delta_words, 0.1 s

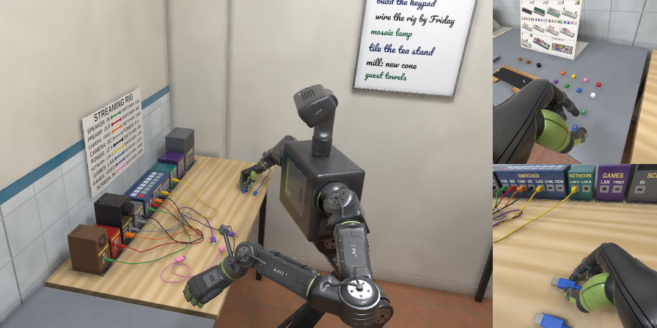R 30 1013 1905, -19 78 -59, -95 1 31, 1, tips 16 36 124, 16 59 125, 6 44 68, -10 40 60, -21 40 54. L -113 845 950, -28 87 40, 83 1 56, 10, tips 15 -29 124, 15 -65 126, 6 -43 74, -10 -40 66, -21 -39 59. Base. Camera 1826, 2 42 91, 100 -4 0

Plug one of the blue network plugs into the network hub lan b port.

R up 3 tipaway 0 close 1t502527488i505473487m500500497r500501498l500500498 L right 0 tipaway 0 close 1t499499500i500500500m500501499r500500499l500500500 B500500500
